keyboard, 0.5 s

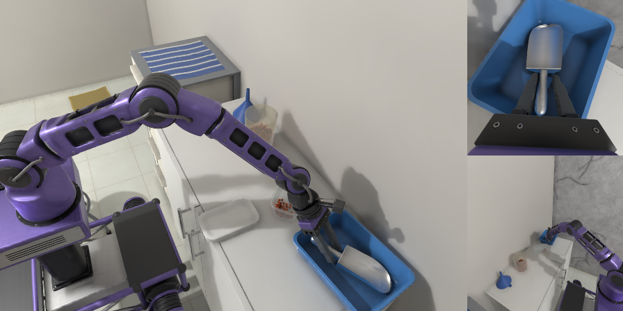R 264 769 425, 50 79 -35, -59 2 -81, 31. Camera 799, 0 70 71, 100 -1 0

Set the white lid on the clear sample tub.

> a24 r50 w5 i3 q1 l4 z15
